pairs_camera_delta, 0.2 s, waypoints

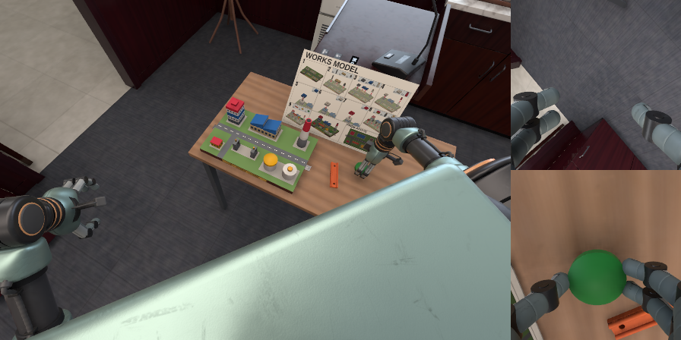R 415 -11 890, -2 47 88, -57 72 -40, 46, tips 0 -32 145, 12 31 146, -12 31 146. L -389 83 549, -18 4 98, 19 98 -1, 66, tips 0 42 145, 12 -41 147, -12 -41 147. Base. Camera 830, 0 -46 -89

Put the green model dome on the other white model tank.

R: position x=-57 y=-10 z=-14 rotation rx=-0.6 ry=+2.8 rz=+6.4 grip=-15 thumb thumb_x=+0 thumb_y=+12 thumb_z=-3 index index_x=+0 index_y=-10 index_z=-2 middle middle_x=+0 middle_y=-10 middle_z=-2 | L: position x=+0 y=+0 z=+0 rotation rx=+0.0 ry=+0.1 rz=+0.0 grip=+1 thumb thumb_x=+0 thumb_y=+1 thumb_z=+0 index index_x=+0 index_y=-1 index_z=+0 middle middle_x=+0 middle_y=+0 middle_z=+0 | base forward=+0 left=+0 turn_left=+0.0
